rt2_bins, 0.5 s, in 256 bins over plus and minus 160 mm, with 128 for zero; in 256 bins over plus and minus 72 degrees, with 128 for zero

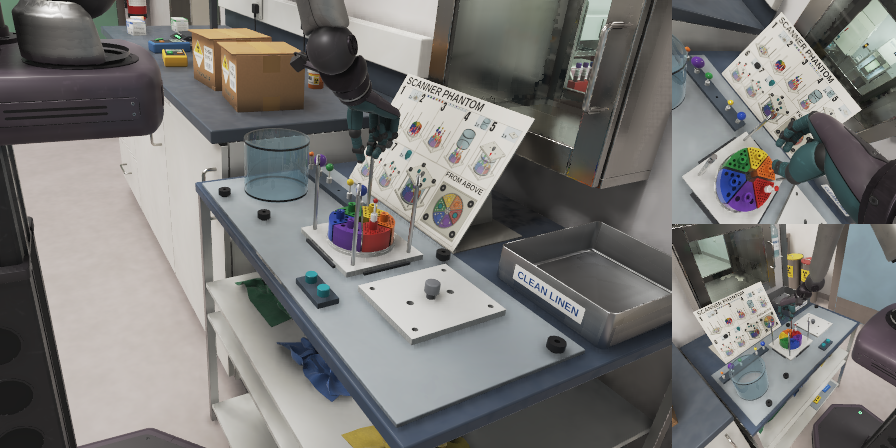R 527 59 977, 7 1 -100, 91 40 6, 19, tips 15 30 125, 23 64 125, 7 63 125, -10 40 66, -21 39 59. Base. Camera 48 -814 1317, 39 81 -44, 91 -41 6

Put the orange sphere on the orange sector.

0 140 223 128 125 127 122 205 128 128 128 128 128 128 128 128 128 128 128 128 128 128 128 128 128 128
